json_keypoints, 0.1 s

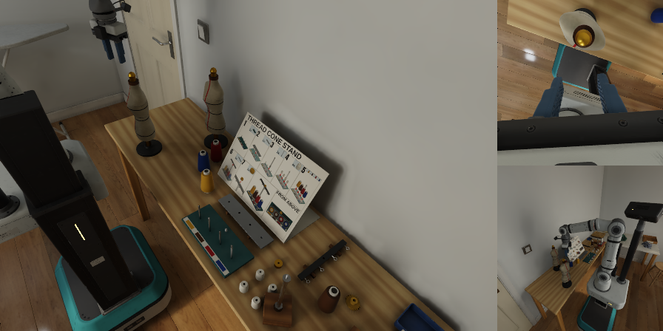R 126 -339 450, 1 0 -100, -90 -43 -1, 43. Base. Camera -953 -70 919, 55 -47 -69, -61 -79 5
{"arm": {"points": [124.3, -338.2, 570.1, 154.5, -325.1, 450.4, 97.3, -352.2, 449.7]}, "base": [0.0, 0.0, 0.000]}

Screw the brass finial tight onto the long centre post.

{"arm": {"points": [118.3, -297.7, 580.7, 147.0, -283.0, 460.9, 90.9, -312.0, 460.5]}, "base": [0.1, 0.0, 0.000]}
